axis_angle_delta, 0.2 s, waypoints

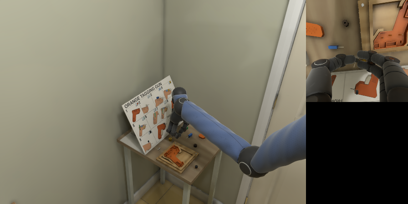R 651 -758 54, -4 1 -100, 48 88 -1, 3, tips 0 -15 159, 15 9 160, -15 12 161. Base. Camera 372 378 1056, 30 -78 -56, -94 -35 -1

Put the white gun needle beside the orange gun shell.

position: 0.2 1.9 0.2; rotation: -0.02 0.19 -0.98 16.8; gripper: 0.0; thumb: 0.0 0.2 -0.2; index: 0.0 0.0 0.0; middle: 0.0 -0.3 -0.2
base: 0.0 0.0 0.0
